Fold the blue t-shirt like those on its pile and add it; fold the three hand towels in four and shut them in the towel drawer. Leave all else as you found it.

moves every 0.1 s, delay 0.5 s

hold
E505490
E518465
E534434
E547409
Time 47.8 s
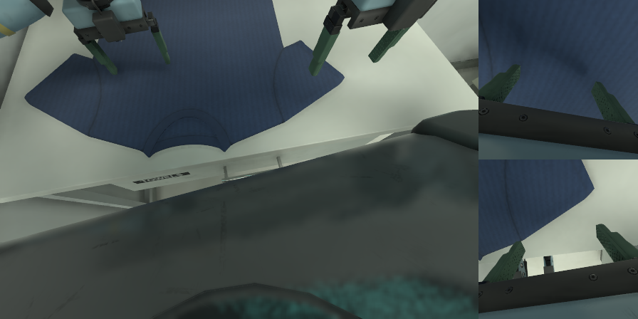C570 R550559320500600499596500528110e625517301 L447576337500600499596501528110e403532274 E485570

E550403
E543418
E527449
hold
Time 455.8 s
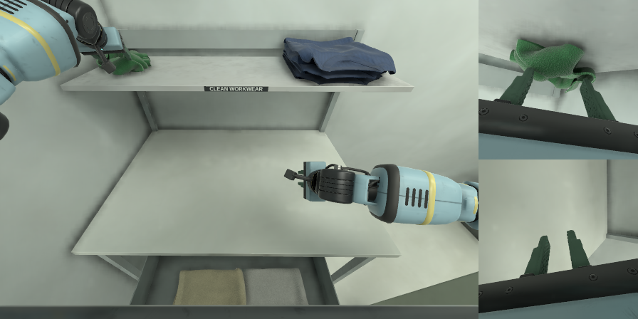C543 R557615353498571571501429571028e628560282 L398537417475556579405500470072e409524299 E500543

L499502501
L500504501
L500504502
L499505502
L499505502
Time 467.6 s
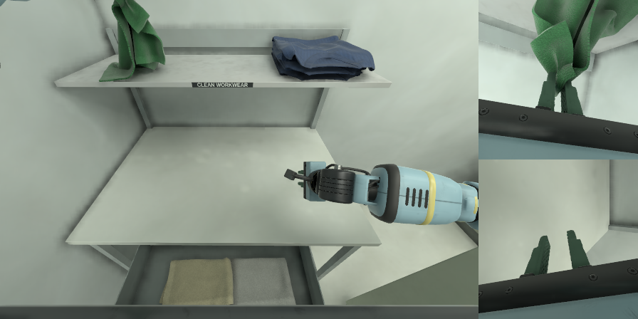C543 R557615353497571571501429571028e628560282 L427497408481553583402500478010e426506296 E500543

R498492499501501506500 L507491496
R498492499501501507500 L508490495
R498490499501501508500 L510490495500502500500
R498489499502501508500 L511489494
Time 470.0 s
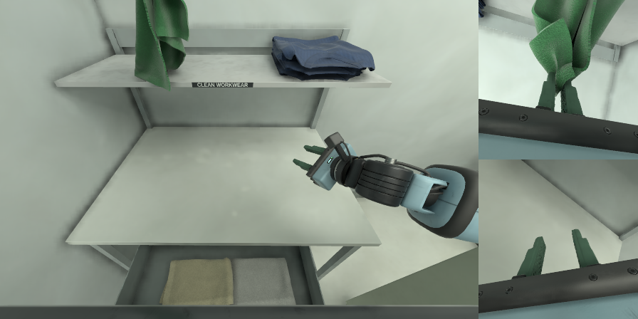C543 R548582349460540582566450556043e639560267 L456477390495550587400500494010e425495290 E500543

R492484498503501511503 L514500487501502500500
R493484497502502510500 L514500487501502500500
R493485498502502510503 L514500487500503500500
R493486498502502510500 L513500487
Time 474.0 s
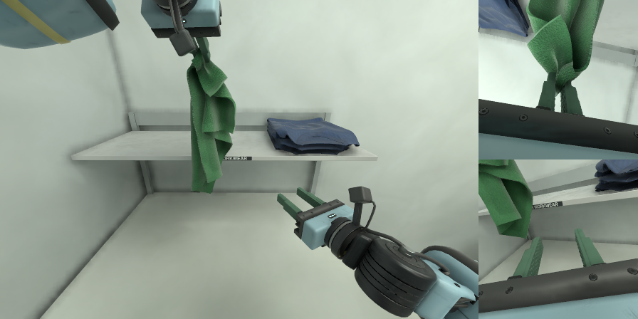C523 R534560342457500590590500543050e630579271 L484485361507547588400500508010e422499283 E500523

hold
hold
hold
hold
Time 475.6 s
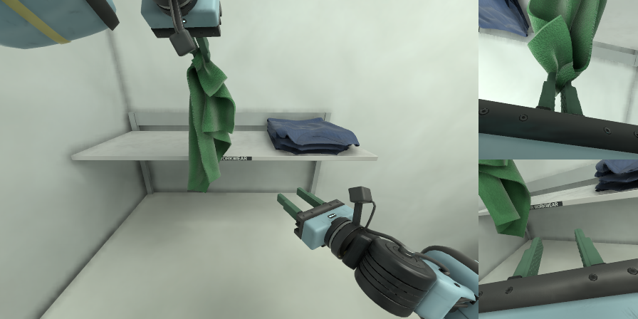C523 R534560342457500590590500543050e630579271 L484485361507547588400500508010e422499283 E500523

hold
hold
hold
hold
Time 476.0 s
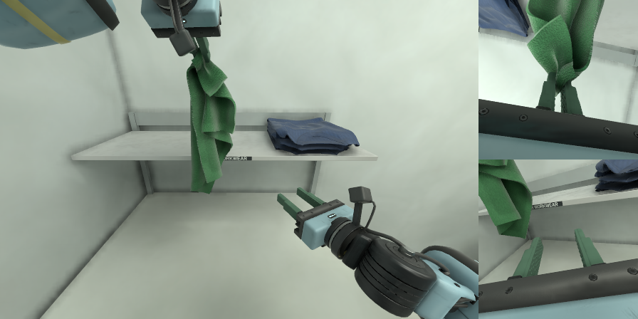C523 R534560342457500590590500543050e630579271 L484485361507547588400500508010e422499283 E500523

hold
hold
hold
hold
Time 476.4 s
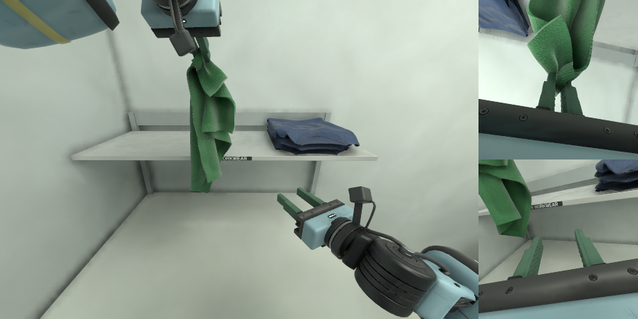C523 R534560342457500590590500543050e630579271 L484485361507547588400500508010e422499283 E500523

hold
hold
hold
hold
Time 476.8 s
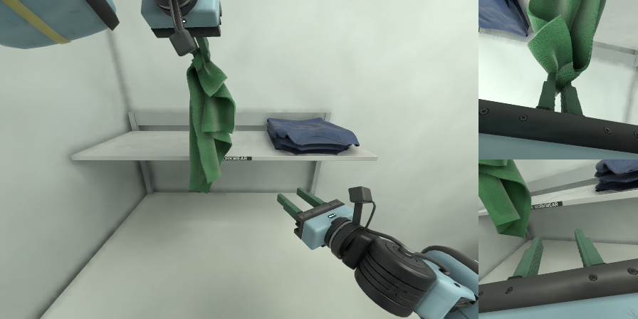C523 R534560342457500590590500543050e630579271 L484485361507547588400500508010e422499283 E500523

hold
hold
hold
hold
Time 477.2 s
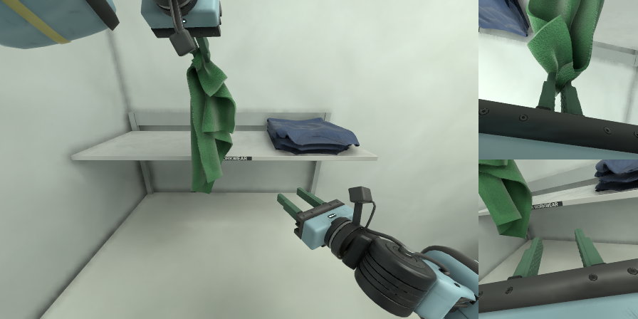C523 R534560342457500590590500543050e630579271 L484485361507547588400500508010e422499283 E500523

hold
hold
hold
hold
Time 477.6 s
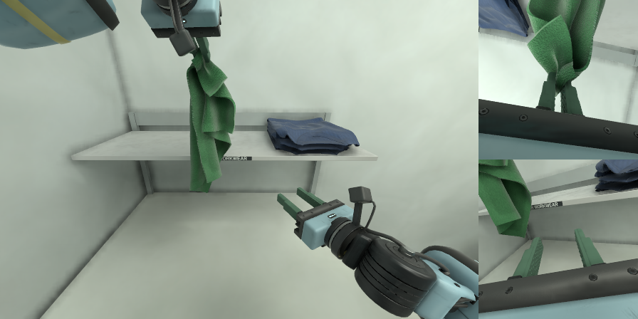C523 R534560342457500590590500543050e630579271 L484485361507547588400500508010e422499283 E500523

hold
hold
hold
hold
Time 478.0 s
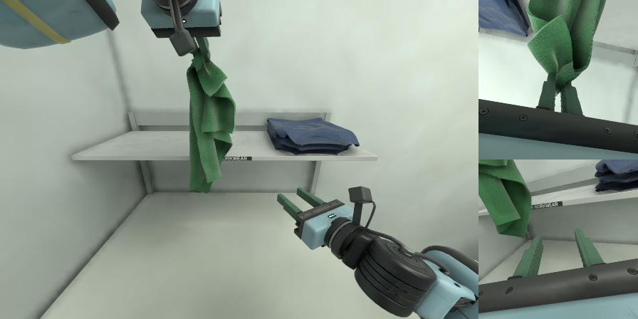C523 R534560342457500590590500543050e630579271 L484485361507547588400500508010e422499283 E500523

hold
hold
hold
hold
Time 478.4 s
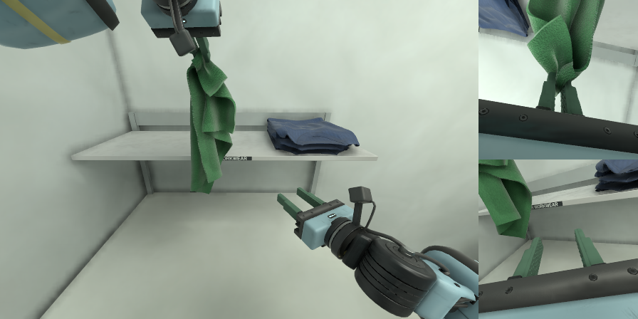C523 R534560342457500590590500543050e630579271 L484485361507547588400500508010e422499283 E500523

hold
hold
hold
hold
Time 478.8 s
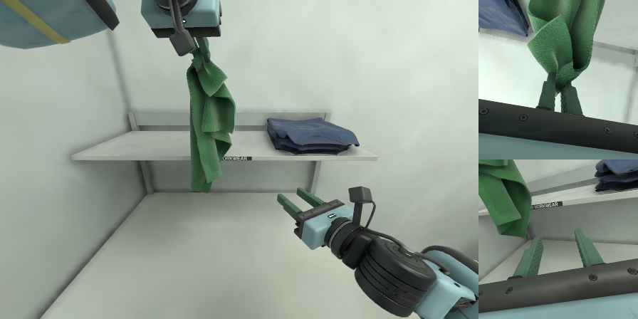C523 R534560342457500590590500543050e630579271 L484485361507547588400500508010e422499283 E500523

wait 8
R496500500500501500500
R491499500500502500500
R485498501501504501500
R481498501501505501500
R477498501500505500500
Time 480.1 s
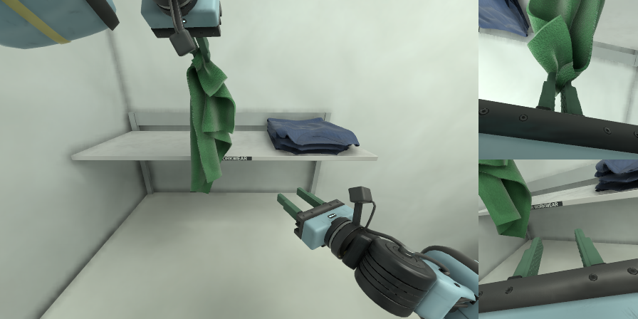C523 R534560342457500590590500543050e630579271 L484485361507547588400500508010e422499283 E500523

R475497501500506500503e465507527
R471497500501507500500e459507527
R468496500501507500500e453507526
R467496501501507501500e451505523
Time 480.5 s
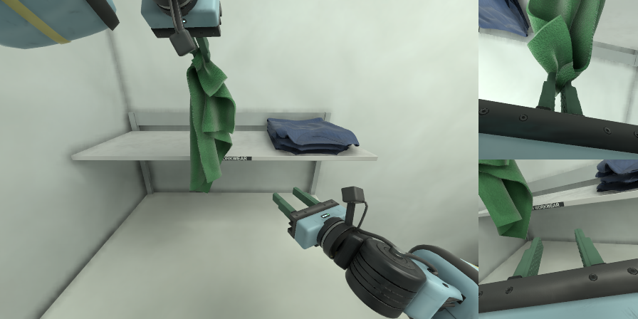C523 R529559342461499592592500539050e622584278 L484485361507547588400500508010e422499283 E500523

R467497500501508501500e450504520
R467496500501508500500e449501517
R468496500501507500500e452499513
R470497500500507500500e456498510
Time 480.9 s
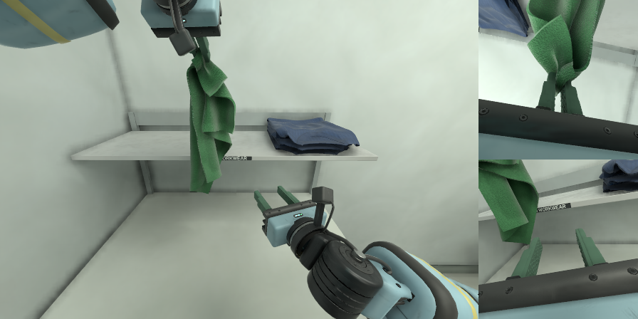C523 R517558342470499595595500530053e604587290 L484485361507547588400500508010e422498283 E500523

R473497500500506500503e460496507
R476497500501505501500e467496504
R481498500501504501500
R485499499500503500500
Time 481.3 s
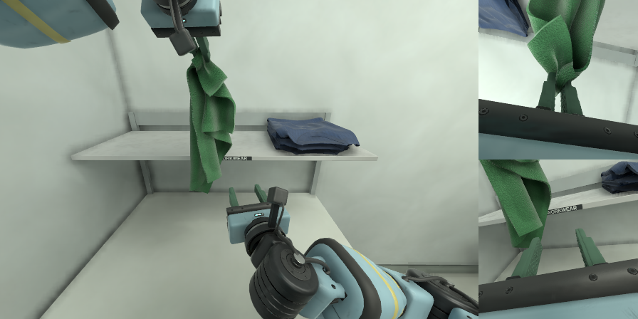C523 R502556342481497598598500519053e582587297 L484485361507547588400500508010e422499283 E500523

R490499500500502500500
R495499500
R498500500500501500500
hold
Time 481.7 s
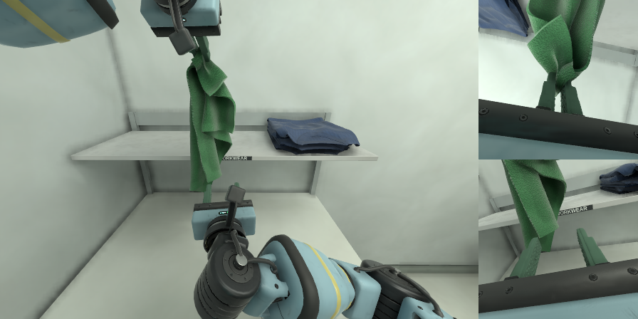C523 R492555342489497599599500511056e569586299 L484484361507547588400500508010e422499283 E500523

hold
hold
hold
R500500503
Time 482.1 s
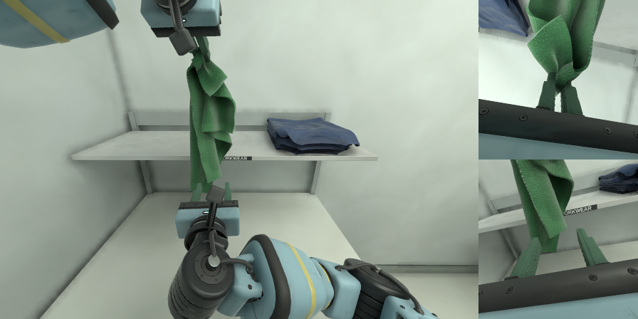C523 R487554341493496600600500507056e562585299 L484485361507547588400500508010e422499283 E500523

R500500507
R499499511
R498499514
R498500517500499500500e503495502
R498500519
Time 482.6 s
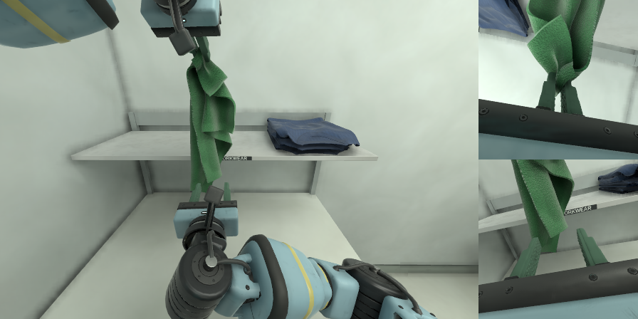C523 R487554342493496600600500507056e562585299 L484485361507547588400500508010e422499283 E500523

R498499519
R497500519
R497499517
R498499515
